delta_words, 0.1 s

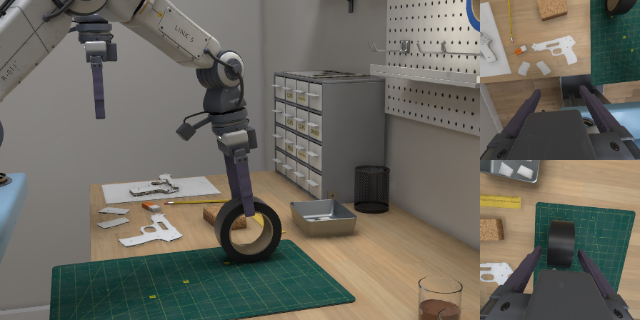R -2 299 1082, 14 99 4, 26 0 -97, 74. L -288 143 1249, 0 100 0, 23 0 -97, 80. Camera 409, 0 20 98, 100 2 0

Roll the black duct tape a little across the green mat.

R down 3 close 28 L right 0
